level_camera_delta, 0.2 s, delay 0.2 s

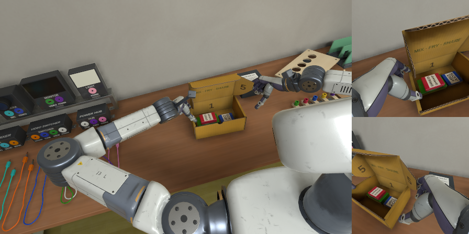R 230 615 636, -63 77 -11, -30 -11 95, 59, tips 15 -3 124, 13 99 125, 6 44 74, -10 41 66, -21 39 60. L -24 639 602, 46 88 12, 20 3 -98, 43, tips 19 -9 127, 16 -91 128, 6 -44 63, -10 -41 57, -22 -42 51. Base. Camera 736, -10 73 67, 99 14 0

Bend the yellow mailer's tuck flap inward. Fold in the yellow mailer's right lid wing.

R435506474506516502498t501500499i502495501m500500500r500500499l500500500 L501513498496501500485t496497500i499507501m500500500r500499499l501501500 B500500500
